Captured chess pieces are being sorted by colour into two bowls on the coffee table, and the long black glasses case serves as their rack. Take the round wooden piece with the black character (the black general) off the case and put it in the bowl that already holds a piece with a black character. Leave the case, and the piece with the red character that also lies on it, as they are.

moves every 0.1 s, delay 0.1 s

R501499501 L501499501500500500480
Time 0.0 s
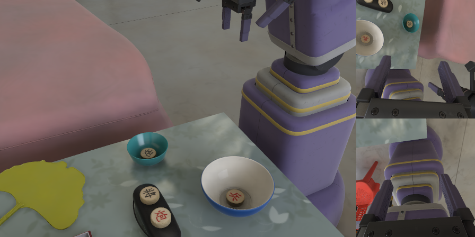C538 R533586443500600500459500591068e496561477 L528551389439579510460459582068e592545355

L495505498498500501500
L487514493495500502500
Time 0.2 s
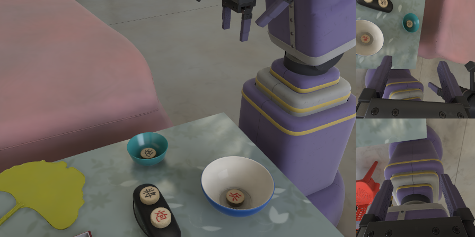C538 R533586443500600500459500591068e496561477 L528551389439579510460459582058e592545355

R500500501 L479524489493499503500
L473532487491499504500
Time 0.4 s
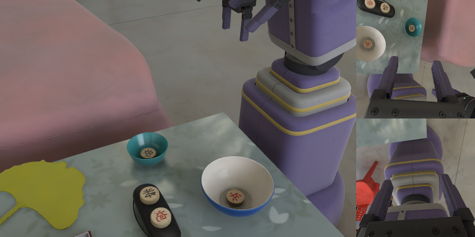C538 R533586443500600500459500591068e496561477 L524556387438578507461462584048e592546355

L472537486489499504500
L473539485489499504500
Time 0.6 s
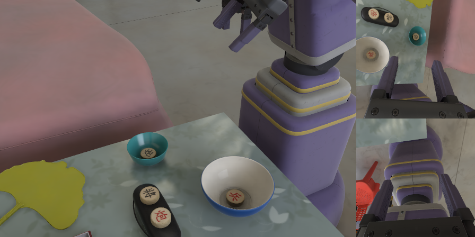C538 R533586443500600500459500591068e496561477 L517564384436577501461467586048e590550355

L475541486489499504500
L476542487489499505500
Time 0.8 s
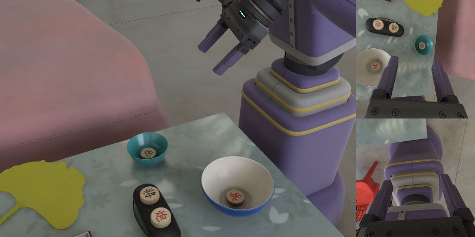C538 R533586443500600500459500591068e496561477 L511573380434575494461472588048e588555356

L477542488489499505500
L479542489489499504500
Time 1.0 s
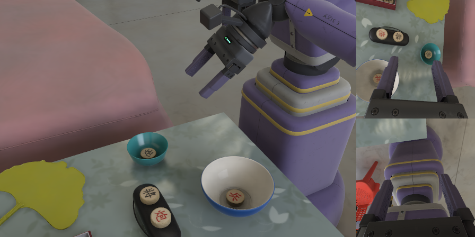C538 R533586443500600500459500591068e496561477 L505583377431572488462478590048e587561358

L480544489489499504500
L480545489489499505500
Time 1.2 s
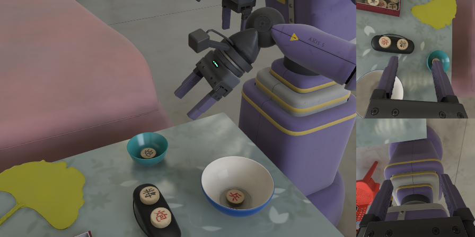C538 R533586443500600500459500591068e496561477 L500592374429568482462484591048e585566360

L482545490488499505500
L484545492488499504500
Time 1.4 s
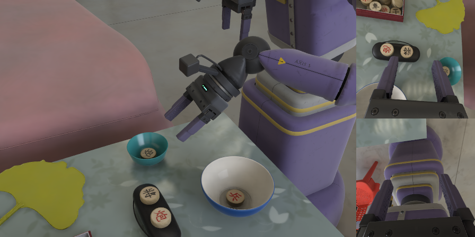C538 R533586443500600500459500591068e496561477 L496603372427564476461491592048e584572363

L486542494491500503500
L490537496494500502500
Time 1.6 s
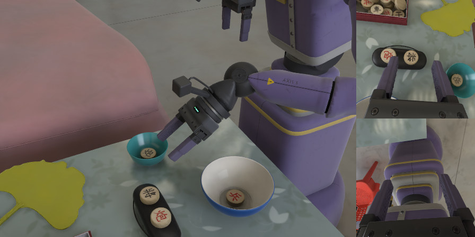C538 R533586443500600500459500591068e496561477 L492613370425560470461497592048e582578367

L494530497
L496522499
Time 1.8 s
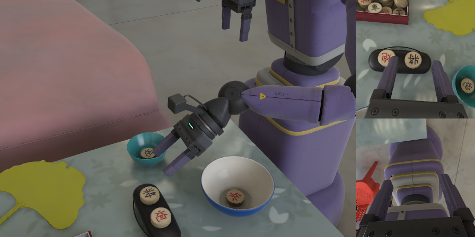C538 R533586443500600500459500591068e496561477 L490621369425558468461500592048e580582371

L498513500
L500505501
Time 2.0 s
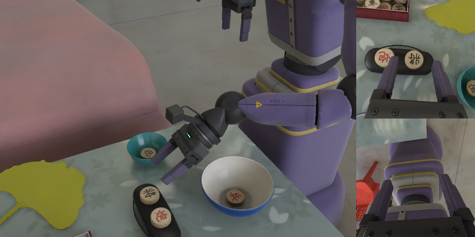C538 R533586443500600500459500591068e496561477 L489625368425558468461500592048e579584373

hold
hold
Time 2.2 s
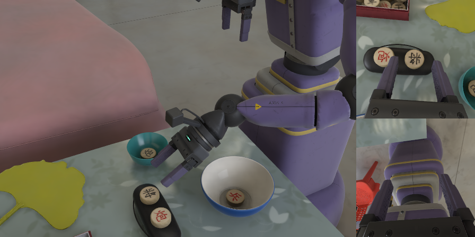C538 R533586443500600500459500591068e496561477 L489626368425558468461500592048e578584374

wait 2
L501498501
hold
L501498501
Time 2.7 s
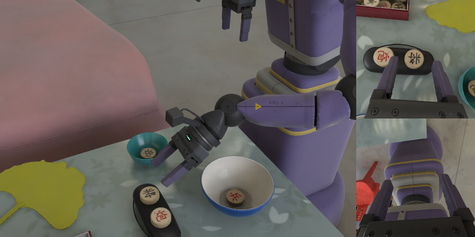C538 R533586443500600500459500591068e496561477 L489626368425558468461500592048e578584374

hold
hold
L499501501
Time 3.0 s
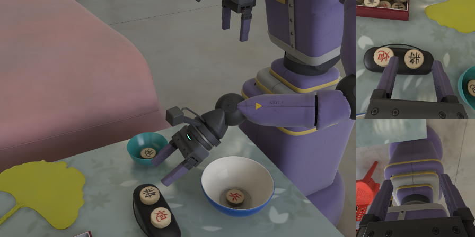C538 R533586443500600500459500591068e496561477 L489625368425558468461500592048e578584374

L494512498
L488523496
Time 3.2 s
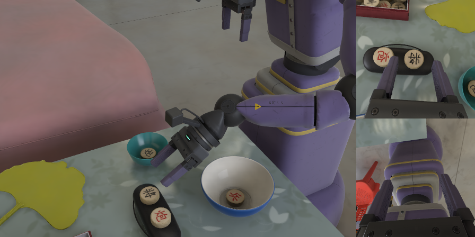C538 R533586443500600500459500591068e496561477 L488627368425558468461500592048e578584374

L488524495499500501500
L490520496
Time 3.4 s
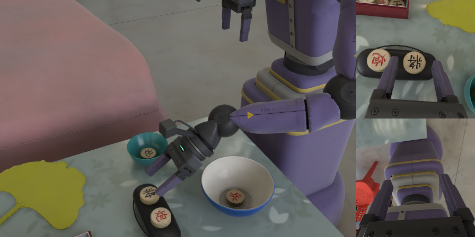C538 R533586443500600500459500591068e496561477 L485633367425557468461500592048e575586377

L494514498
L497508500
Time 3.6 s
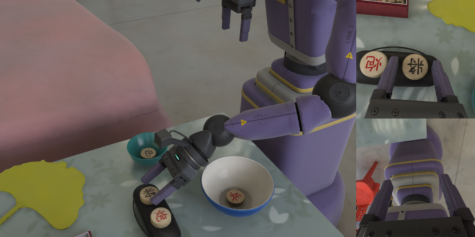C538 R533586443500600500459500591068e496561477 L483637366424557468461500592048e571588380

L499503500
hold
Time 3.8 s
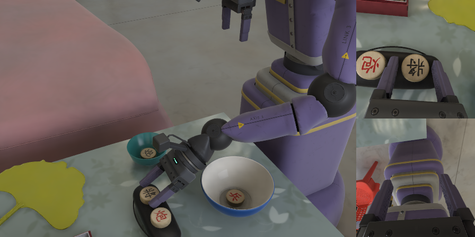C538 R533586443500600500459500591068e496561477 L482639366424557468461500592048e570588381

hold
L501499501500500500460
L501499501500500500460
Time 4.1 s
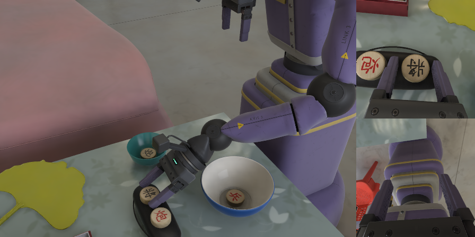C538 R533586443500600500459500591068e496561477 L482639366424557468461500592048e569588381

L501499501500500500460
L500499501500500500490
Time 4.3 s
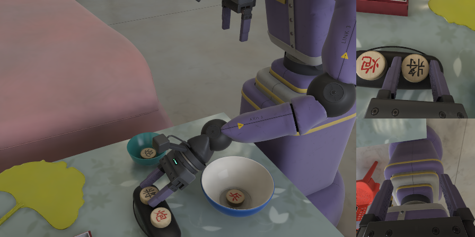C538 R533586443500600500459500591068e496561477 L482639366424557468461500592039e569588381

L500499501500500500490
L501498501500500500490
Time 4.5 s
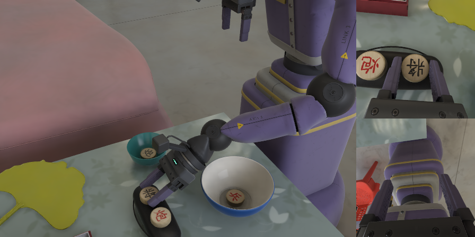C538 R533586443500600500459500591068e496561477 L482639366424557468461500592038e569588381

hold
hold
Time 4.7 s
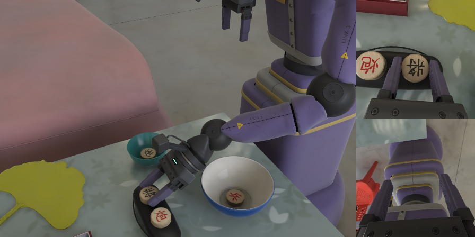C538 R533586443500600500459500591068e496561477 L482639366424557468461500592038e569588381

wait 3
L500490503500501499500
L501480507500504499500
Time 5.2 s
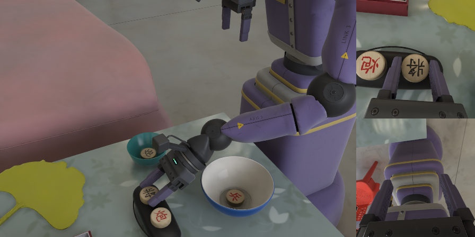C538 R533586443500600500459500591068e496561477 L482639366424557468461500592038e569588381

L503475519500509497500
L504475532501513495500
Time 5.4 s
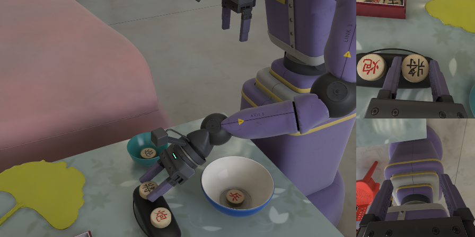C538 R533586443500600500459500591068e496561477 L482634367424558470463500593038e571586378

L505483541501515495500
L506493546501516494500
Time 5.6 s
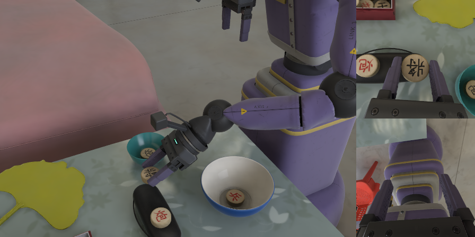C538 R533586443500600500459500591068e496561477 L483629374424561477472501596038e572583374

L505500547501516494500e494501502
L505505546501516495500e493503506
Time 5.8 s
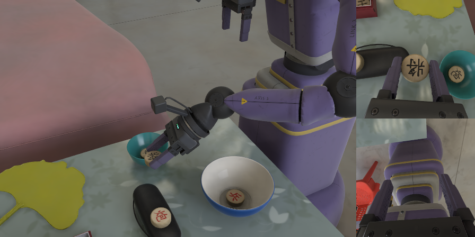C538 R533586443500600500459500591068e496561477 L484627384424564487484502599038e572582373

L505509541501514495500e492503506
L505510533501511496500
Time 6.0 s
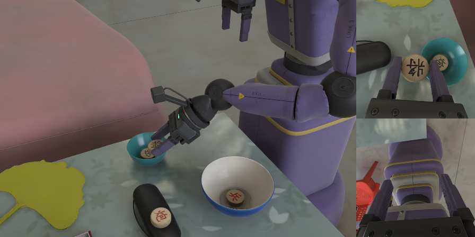C538 R533586443500600500459500591068e496561477 L485628394426567496496502600038e571583374

L504509525501508497500
L503507517501505498500
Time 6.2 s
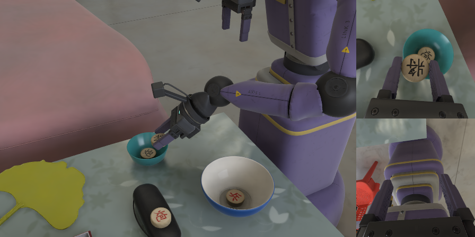C538 R533586443500600500459500591068e496561477 L486631401428569503505501600038e569584376

L502504509
hold
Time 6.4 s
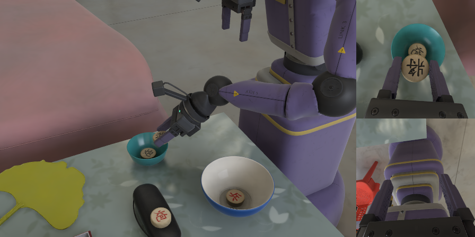C538 R533586443500600500459500591068e496561477 L487633405429571506509500600038e568585377

hold
hold
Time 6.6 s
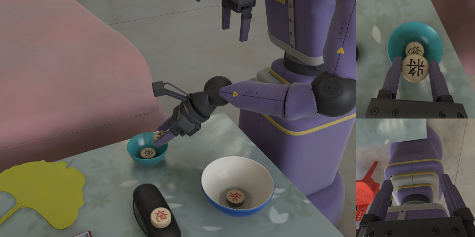C538 R533586443500600500459500591068e496561477 L487633405430571506509500600038e568585377

L488505502
L477511503
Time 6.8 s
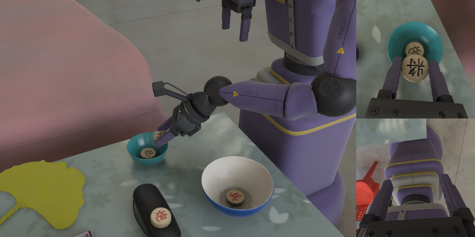C538 R533586443500600500459500591068e496561477 L486634405430571506509500600038e568585377

L480513502500501500500
L487515502
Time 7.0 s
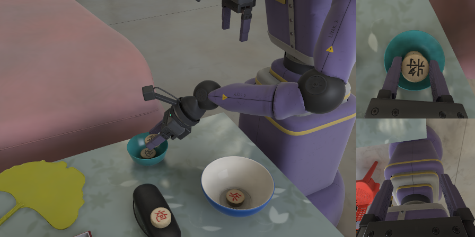C538 R533586443500600500459500591068e496561477 L481637406430571507510500600038e564585380

L493514501
L497511501
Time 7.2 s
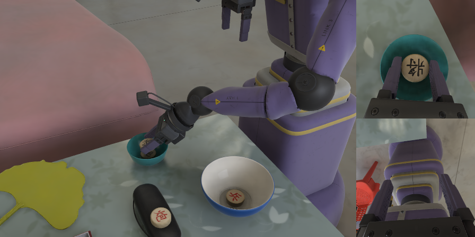C538 R533586443500600500459500591068e496561477 L478641406430571507510500599038e560586383

L499507501
L500505501
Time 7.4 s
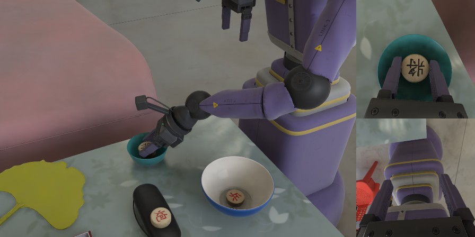C538 R533586443500600500459500591068e496561477 L477643406430571507510500599038e559586385

hold
hold
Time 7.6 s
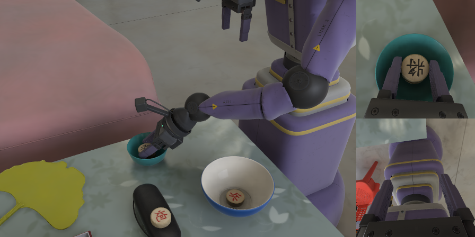C538 R533586443500600500459500591068e496561477 L477644407430571507510500599038e559587386

hold
L501500500500500500510
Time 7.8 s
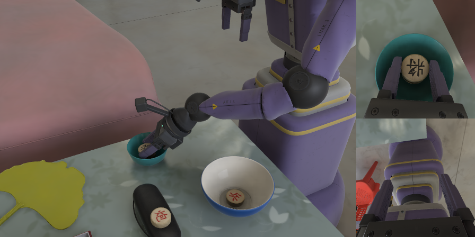C538 R533586443500600500459500591068e496561477 L477644407430571507510500599038e559587386

hold
hold
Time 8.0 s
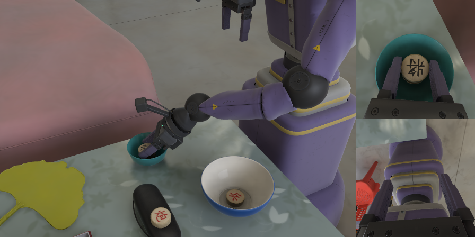C538 R533586443500600500459500591068e496561477 L477644406429570507510500599038e559587386

hold
L502497501
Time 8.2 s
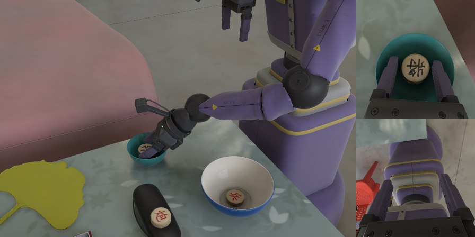C538 R533586443500600500459500591068e496561477 L477644406430571507510500599048e559587386

L503490501
L505482500
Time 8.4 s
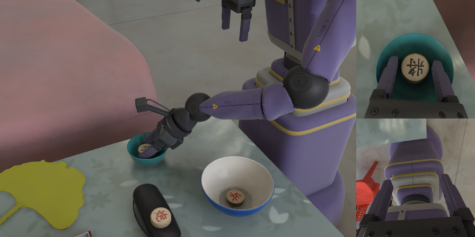C538 R533586443500600500459500591068e496561477 L477643406430571507510500599048e559587386

L507473500500500502500
L510466500500500505520
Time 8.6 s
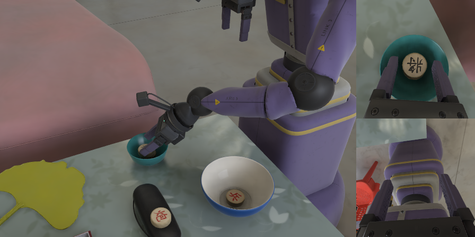C538 R533586443500600500459500591068e496561477 L478638406429570507510500599048e560586383

L513463500501500508500
L514464499501500510500
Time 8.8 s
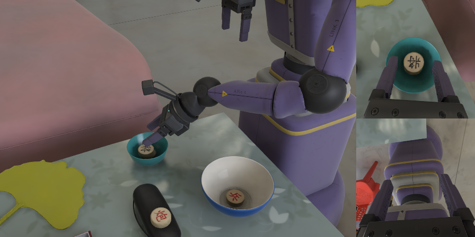C538 R533586443500600500459500591068e496561477 L481631406426567507510500600057e564585379

L513470499501500509500
L511478500501500507500
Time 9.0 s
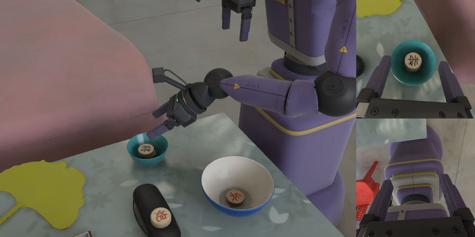C538 R533586443500600500459500591068e496561477 L484623406421561508510500600068e569584376

L507488501
hold
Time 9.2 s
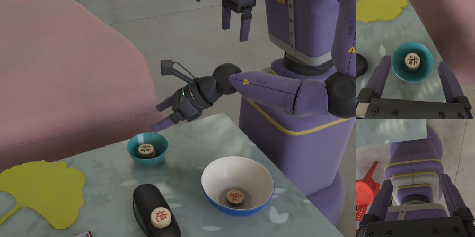C538 R533586443500600500459500591068e496561477 L486619406419558508510500600068e572583374

hold
hold
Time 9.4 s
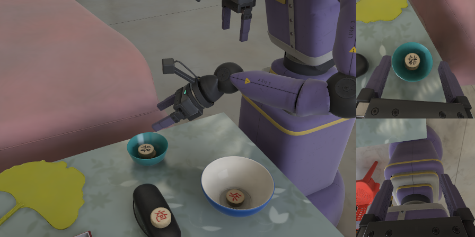C538 R533586443500600500459500591068e496561477 L486619406419558508510500600068e573583373

hold
hold
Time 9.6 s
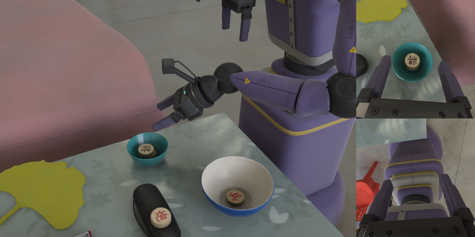C538 R533586443500600500459500591068e496561477 L486619406419558508510500600068e573583374

hold
hold
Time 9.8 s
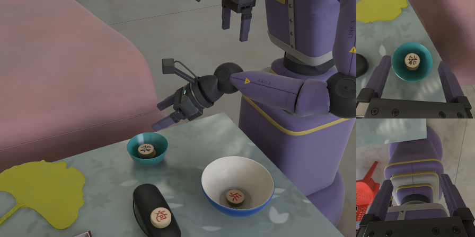C538 R533586443500600500459500591068e496561477 L486619406419558508510500600068e573583374

hold
hold
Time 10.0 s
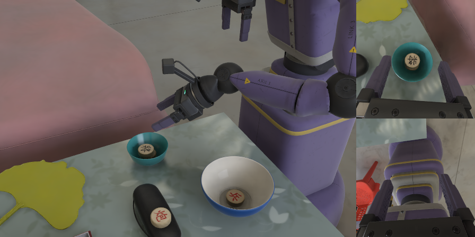C538 R533586443500600500459500591068e496561477 L486619406419558508510500600068e573583374

done
